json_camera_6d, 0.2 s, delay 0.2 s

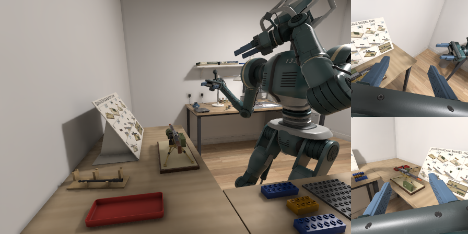R 213 -204 1052, -54 26 -80, -83 -32 45, 71. L 289 -275 707, -68 20 70, 69 -13 71, 74. Base. Camera 345, -4 -97 -24
{"right": {"position": [0.213, -0.204, 1.052], "rotation": [0.145, -0.911, -0.387, -0.831, -0.324, 0.451], "gripper": 0.071}, "left": {"position": [0.289, -0.275, 0.707], "rotation": [-0.235, -0.971, 0.052, 0.690, -0.129, 0.712], "gripper": 0.074}, "base": [0.000, 0.000, 0.000]}

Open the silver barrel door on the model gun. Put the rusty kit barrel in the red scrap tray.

{"right": {"position": [0.164, -0.192, 0.987], "rotation": [0.115, -0.966, -0.231, -0.944, -0.179, 0.277], "gripper": 0.026}, "left": {"position": [0.236, -0.246, 0.748], "rotation": [-0.283, -0.947, 0.153, 0.660, -0.076, 0.748], "gripper": 0.022}, "base": [0.000, 0.000, 0.000]}
